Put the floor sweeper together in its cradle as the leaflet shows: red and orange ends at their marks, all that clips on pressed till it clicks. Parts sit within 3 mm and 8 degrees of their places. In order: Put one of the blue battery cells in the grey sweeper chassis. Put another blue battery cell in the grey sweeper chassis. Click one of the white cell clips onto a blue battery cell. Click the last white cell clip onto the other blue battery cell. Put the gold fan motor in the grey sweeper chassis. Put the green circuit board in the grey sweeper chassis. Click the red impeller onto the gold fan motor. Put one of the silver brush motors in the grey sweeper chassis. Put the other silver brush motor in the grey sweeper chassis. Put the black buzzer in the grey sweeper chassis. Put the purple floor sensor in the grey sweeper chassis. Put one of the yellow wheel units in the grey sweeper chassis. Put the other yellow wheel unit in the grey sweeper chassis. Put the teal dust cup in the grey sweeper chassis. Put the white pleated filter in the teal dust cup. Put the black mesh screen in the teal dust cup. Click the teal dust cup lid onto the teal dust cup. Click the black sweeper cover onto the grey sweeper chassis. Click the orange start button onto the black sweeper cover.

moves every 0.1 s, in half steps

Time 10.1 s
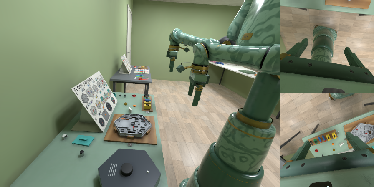C522 R558545478500600500482500402110e620498443 L566561386501600500518500598110e608499329

hold
Le482498488
L501498502e454496470
L498498501e433490460
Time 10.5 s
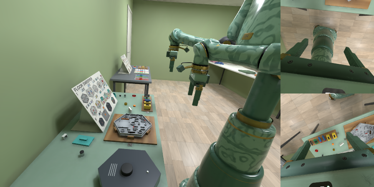C522 R558545478500600500482500402110e620498443 L566561386501600500518500598110e604499326

Le424482461
L500500500502500499500e423476467
Le425470473
Le423466481
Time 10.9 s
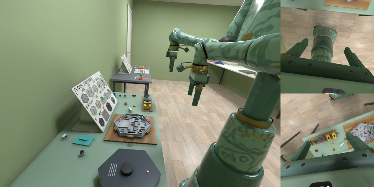C522 R557545478500600500482500402110e620498443 L566561386500600500517500598110e588494319

L501498502e423460488
Le425454494
Le427450502
L500500500502502499500e432446509
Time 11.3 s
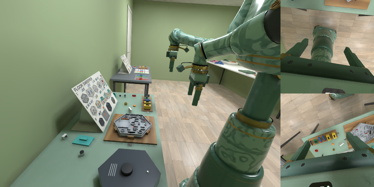C522 R557545478500600500482501402110e620498443 L566561386500600500517500598110e572485317

Le436444515
L503498501e440442525
L503498501e456452524
L500498500499500498500e478474514
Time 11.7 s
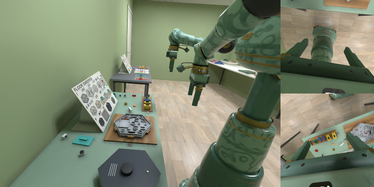C522 R557545478500600500482500402110e620498443 L566561386500600500518500598110e560474321

hold
R502498499
hold
hold
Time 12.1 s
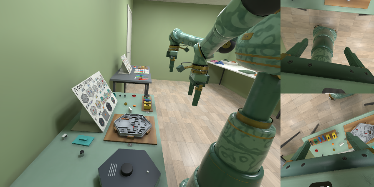C522 R558545477500600500482501402110e620498443 L566561386501600500518500598110e559473322

Re514500525
Re528500558
R502500503e534494578
Re531486585
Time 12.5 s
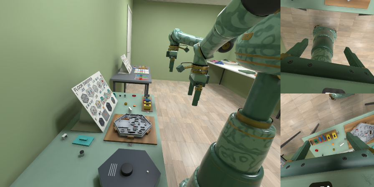C522 R557545477500600501482501402110e624497453 L566561386501600500518500598110e559473322

Re527478590
Re521470591
Re514462591
R501498502e507456588
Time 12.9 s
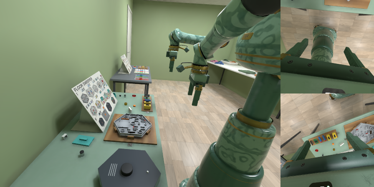C522 R557545477501600501482501402110e629491472 L566561386501600500518500598110e559473322

Re501450583
Re494444575
Re490442569
R500498500e484440560
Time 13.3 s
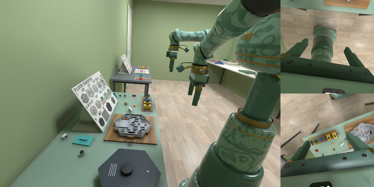C522 R558545477501600501483501402110e628480488 L566561386501600500518500598110e559473322

R498498501e480440554
Re477442546
Re477444539
R501496502501500502500e476446532
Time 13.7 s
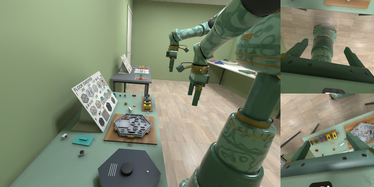C522 R557545477501600501482501402110e622468497 L566561386501600500518500598110e559473322

Re474448526
R500498500e473450520
Re470452517
Re470454512
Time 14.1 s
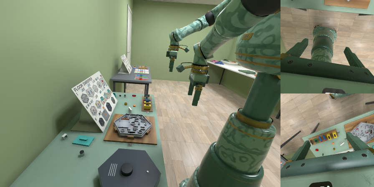C522 R558545477500600501482501402110e617457502 L566561386501600500518500598110e559473322

R500498500e471456510
R500496500e471458507
R501498502e481472503
hold
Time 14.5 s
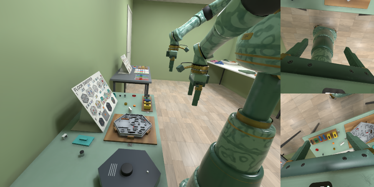C522 R558545478500600501482501402110e611449504 L566561386501600500518500598110e559473322

hold
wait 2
R500498500 L502498499
Re502502503 Le496504498
L500498500
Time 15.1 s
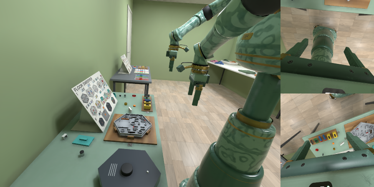C522 R557545478500600501482501402110e611449504 L566561386501600500518500598110e559473322

Re503508505 Le493508497
Re506510506 Le492510495
R502498499e506512506 Le491512494
Re504510507 Le490510495
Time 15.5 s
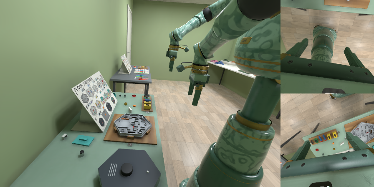C522 R558544478500600501482501402110e612451505 L566561386501600500518500598110e558475321

Re504512507 Le490512495
Re507514507 Le488516493
Re507516507 Le487516494
Re507518507 Le487516494
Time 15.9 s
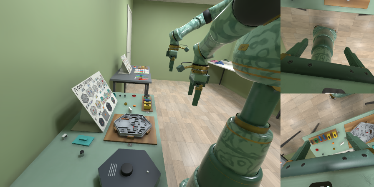C522 R558544477500600501482501402110e613454506 L566561386501600500518500598110e555478320

Re508520509 L502498499e487518494
Re508522509 Le485518495
Re508524509 L502500499500500500500e485518495
Re507522507 Le486518497
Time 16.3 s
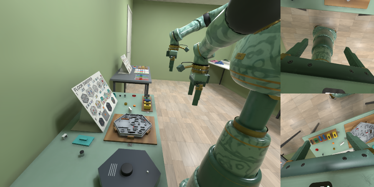C522 R557544478500600501482501402110e615459508 L566561386501600500517500598110e552482319

Re507522507 Le486518497
Re507524507 Le484516498
Re509526506 Le484516498
R502498499e506526506 Le487516499
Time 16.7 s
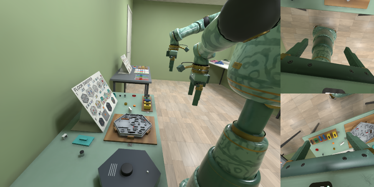C522 R558544478500600501483501402110e617464510 L566561386501600500518500598110e549486318

Re506524506 Le487516499
R502500499500502500500e506524506 Le486516500
Re506528506 L502500499e486516500
Re505528504 Le487514502
